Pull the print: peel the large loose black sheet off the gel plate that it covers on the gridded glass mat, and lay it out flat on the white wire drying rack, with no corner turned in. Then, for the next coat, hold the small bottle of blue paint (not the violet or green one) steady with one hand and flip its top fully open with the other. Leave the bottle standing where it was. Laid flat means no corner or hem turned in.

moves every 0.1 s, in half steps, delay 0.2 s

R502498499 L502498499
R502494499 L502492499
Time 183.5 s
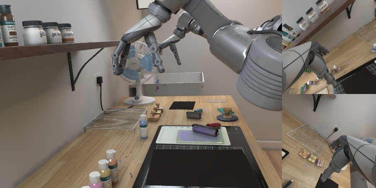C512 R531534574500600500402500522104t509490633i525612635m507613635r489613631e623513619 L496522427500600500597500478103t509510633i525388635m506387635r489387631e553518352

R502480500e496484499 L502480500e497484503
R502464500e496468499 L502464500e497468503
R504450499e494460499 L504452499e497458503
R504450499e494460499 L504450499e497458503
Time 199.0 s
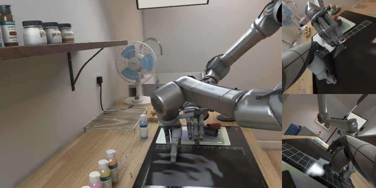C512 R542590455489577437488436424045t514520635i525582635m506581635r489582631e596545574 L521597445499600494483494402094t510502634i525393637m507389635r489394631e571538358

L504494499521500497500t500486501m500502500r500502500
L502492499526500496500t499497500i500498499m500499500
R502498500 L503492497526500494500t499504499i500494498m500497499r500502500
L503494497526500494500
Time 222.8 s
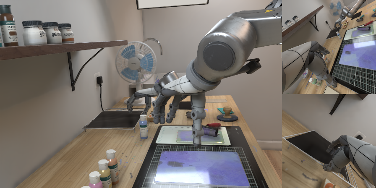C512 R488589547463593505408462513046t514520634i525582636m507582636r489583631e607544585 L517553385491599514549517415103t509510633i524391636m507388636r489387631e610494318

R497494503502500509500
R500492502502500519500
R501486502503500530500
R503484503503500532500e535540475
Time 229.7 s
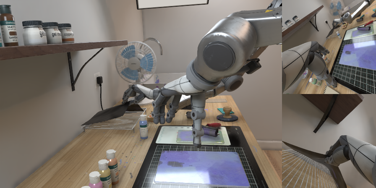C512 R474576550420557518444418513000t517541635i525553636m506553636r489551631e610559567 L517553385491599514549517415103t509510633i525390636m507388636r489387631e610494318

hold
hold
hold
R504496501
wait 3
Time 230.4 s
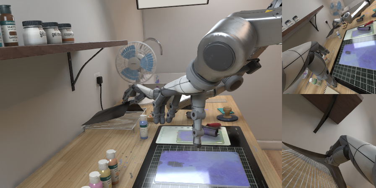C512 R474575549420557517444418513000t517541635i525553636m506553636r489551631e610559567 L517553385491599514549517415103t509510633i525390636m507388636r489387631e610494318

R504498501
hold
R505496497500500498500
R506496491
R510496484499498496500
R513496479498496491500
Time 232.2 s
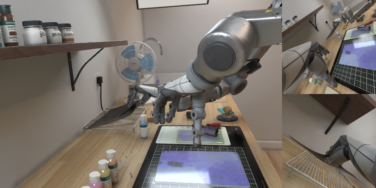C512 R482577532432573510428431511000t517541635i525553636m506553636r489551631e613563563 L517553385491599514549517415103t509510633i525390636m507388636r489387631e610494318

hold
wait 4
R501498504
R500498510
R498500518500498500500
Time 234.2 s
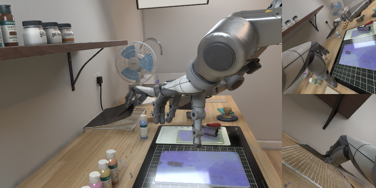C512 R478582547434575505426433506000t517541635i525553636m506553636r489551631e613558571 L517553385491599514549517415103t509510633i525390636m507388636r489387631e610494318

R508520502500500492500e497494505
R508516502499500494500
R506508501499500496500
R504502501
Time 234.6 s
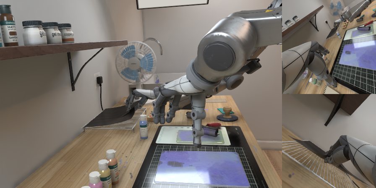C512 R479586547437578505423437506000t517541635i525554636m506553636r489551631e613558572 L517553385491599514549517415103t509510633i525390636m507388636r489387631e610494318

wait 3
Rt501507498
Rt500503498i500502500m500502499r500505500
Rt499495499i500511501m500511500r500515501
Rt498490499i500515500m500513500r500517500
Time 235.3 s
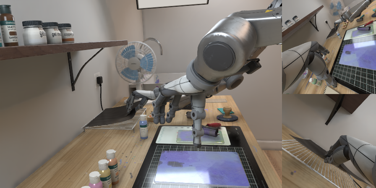C512 R479587548438579505422438507000t517541635i525554636m506553636r489551631e613557573 L517553385491599514549517415103t509510633i525390636m507388636r489387631e610494318

Rt498489499i500515500m500515500r500511500
Rt499493500i500510499r500507499
Rr500504500
hold
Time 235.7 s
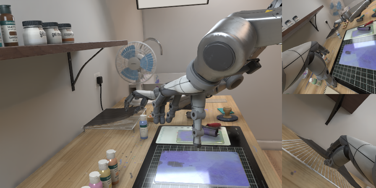C512 R479587548438579505422438507018t516533634i525567636m506566635r489568632e613557573 L517553385491599514549517415103t509510633i525390636m507388636r489387631e610494318

hold
R510498500
R519498498
R532496495
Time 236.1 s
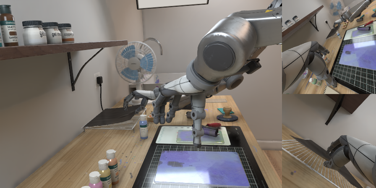C512 R479587548438579505422438507025t515530634i525571635m506571635r489571631e613557573 L517553385491599514549517415103t509510633i525390636m507388636r489387631e610494318

R541496493
R545492494
R542486496
R536470494e518490529
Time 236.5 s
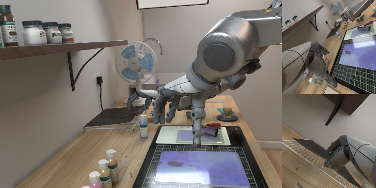C512 R485586546438579505422438507025t515530634i525571635m506571635r489572632e618559574 L517553385491599515549517415103t509510633i525390636m507388636r489387631e610494318

R532458497
R523456497
R515466499
R508480500
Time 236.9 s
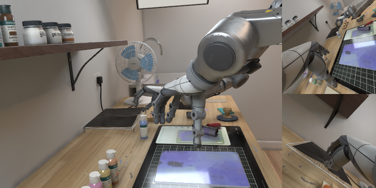C512 R493581545438579505422438507025t515530634i525571635m506571635r489572632e623557580 L517553385491599515549517415103t509510633i525390636m507388636r489387631e610494318

hold
hold
hold
R503498497494500499500t500497500i500503500m500503500r500503500 L505498515502498500500t501494501i500501500m500503500r500504500
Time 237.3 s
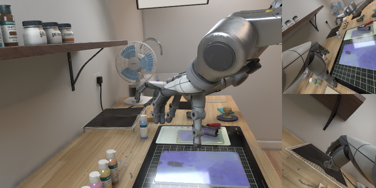C512 R495576544438579505422438507025t515530634i525571635m506571635r489572632e623556583 L517553385491599514549517415103t509510633i525390636m507388636r489387631e610494318

R505498489489498495500t499494500i500506500m500507500r500507500 L507500532503496503500t502490501i500505500m500507500r500507500
R505498481480498491500t499491500i500509500m500510500r500510500 L511502556505492505500t502488501i500507500m500510500r500510500
R507498473472496487500t498490500i500510500m500511500r500511500 L514504579506488508500t502489500i501505499m500510500r500510500
R508498467466496486500t499491500i500509500m500509500r500509500 L516506596508486510500t502490500m500510500r500511500e497572514
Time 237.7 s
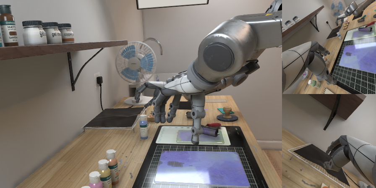C512 R495576542440580500420441510034t514526634i525576635m506576635r489576632e623556583 L518553390490598516551519416091t510502634i524396637m507393636r489393631e610495318

R506498466464496485500 L516504603511486513500t502490500i500504499m500510500r500511500e502618527
R506496466464496485500 L516504605511486513500t502490500i500507499m500511500r500511500e499644545
R506498466464496485500 L514506602512486511500t502490500i500509499m500511499r500510500e497652563
R506500466464496485500 L514504604512486511500t502490500i500510500m500511500r500510500e495648579
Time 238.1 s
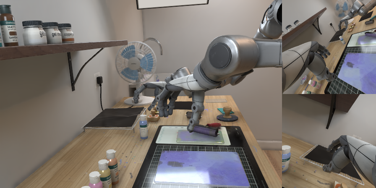C512 R497577534449583477414454521054t513516634i525586635m506587635r489587632e621554583 L521555410481596520558528423068t512489634i525402636m507406636r489407631e610509321

R508500467464496485500 L516504605509486513500t501491500i500510500m500511500r500511500e494640593
R508500467466496486500 L516506603509486513500t500498500i500511500m500505500r500505500e497632606
R506500466466496486500 L515506600510486511500t500498500i500507500m500505500r500504500e501620615
R506500466464496485500 L514506602510488511500t500498500i500505500
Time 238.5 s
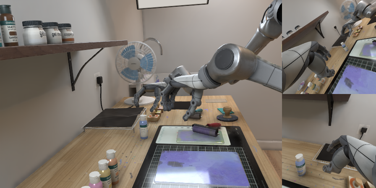C512 R498577525459578453409470529055t513516634i525586635m506587635r489587632e619553584 L523556433471592525563538432043t514477634i525415635m507420635r489421631e609541337

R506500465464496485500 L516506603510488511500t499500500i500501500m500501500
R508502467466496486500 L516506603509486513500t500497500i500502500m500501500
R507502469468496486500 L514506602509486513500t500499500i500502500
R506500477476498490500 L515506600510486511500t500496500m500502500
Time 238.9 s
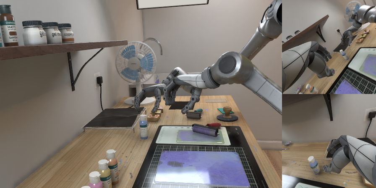C512 R499577516469567432406488532055t513516634i525586635m506587635r489587632e618553583 L526558455462588529566548442038t514476634i525421635m507423635r489423631e611564364

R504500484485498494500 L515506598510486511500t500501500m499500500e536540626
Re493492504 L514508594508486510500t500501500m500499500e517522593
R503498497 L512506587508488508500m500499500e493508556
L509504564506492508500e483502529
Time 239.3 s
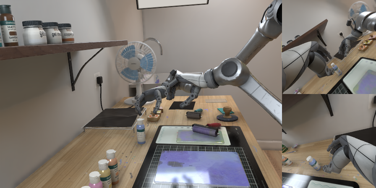C512 R500577512474557422405500531055t513516634i525586635m506587635r489587632e617553583 L529559478452583530568556454035t514475634i525423635m506424635r489423631e619577393

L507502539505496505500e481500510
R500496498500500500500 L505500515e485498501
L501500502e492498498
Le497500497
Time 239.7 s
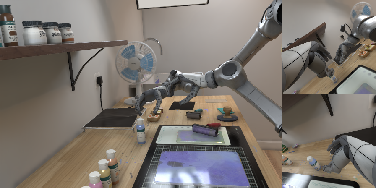C512 R500577511475557422405500531055t513516634i525586635m506587635r489587632e616552583 L530560490447579530568561460036t514475634i525423635m506423635r489423631e617578401

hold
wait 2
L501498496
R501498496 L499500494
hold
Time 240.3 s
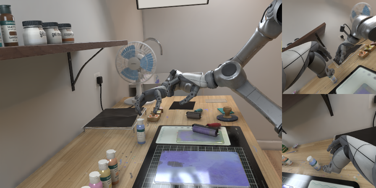C512 R500577511475557422405500531055t513516634i525586635m506587635r489587632e616552583 L530560490447579531568561460036t514475634i525423635m506423635r489423631e617578401

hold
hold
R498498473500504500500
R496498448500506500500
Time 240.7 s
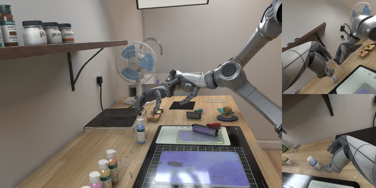C512 R500577511475557422405500531055t513516634i525586635m506587635r489587632e616552583 L530560490447579531568561460036t514475634i525423635m506423635r489423631e617578401

R494498439500506500500
R493498443500506500500
R498500465
R501500488500502500500
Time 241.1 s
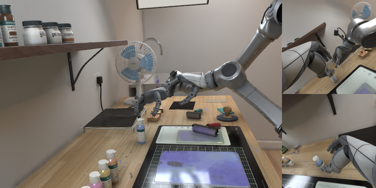C512 R498577500471557423406500535055t513516634i525586635m506587635r489587632e614559571 L530560490447579531568561460036t514475634i525423635m506423635r489423631e617578401

hold
hold
hold
hold
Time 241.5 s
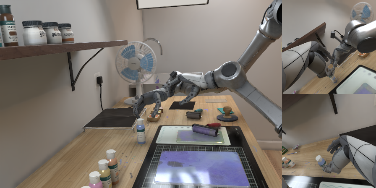C512 R498577498471557423407500536055t513516634i525586635m506587635r489587632e614560570 L530560490447579531568561460036t514475634i525423635m506423635r489423631e617578401

R500506492 L489504493
R495516485502500500500 L473510485500502500500
R490526473 L450522476500506500500
R488534466 L431530469500508500500
R490536467e491512461 L428532483e449484471
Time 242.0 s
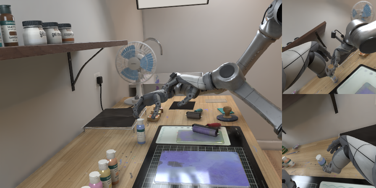C512 R497579497471557423407500536055t513516634i525586635m506587635r489587632e614560568 L527562489447579531568561459036t514475634i525423635m506423635r489423631e615577399

R491532469e490510465 L436528503
R492528473500502500500e492508465 L444524519500502502500
R495524478e493508468 L454522530
R496518483 L467516525
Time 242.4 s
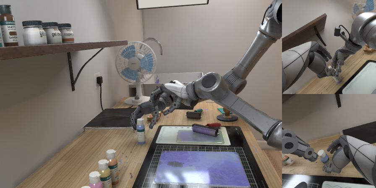C512 R494588489471557424407500535055t513516634i525586635m506587635r489587632e611564558 L510569486449579533566561457036t514476634i525423635m506423635r489423631e603574395

R499510487 L480510516502500500500
R501502494
R502500499
hold
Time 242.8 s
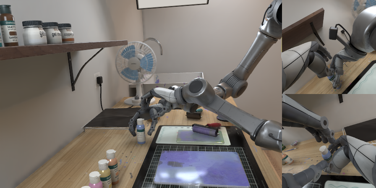C512 R493591486471557424407500536055t513516634i525586635m506587635r489587632e611565554 L504573491449579533566561456036t514476634i525423635m506423635r489423631e600574399

Rt501505500i500497500m500496500r500496500
Rt501507500i500495500m500495500r500495500
Ri500495500m500495500r500495500
Rt501505500i500495500m500495500r500495500 L502498500
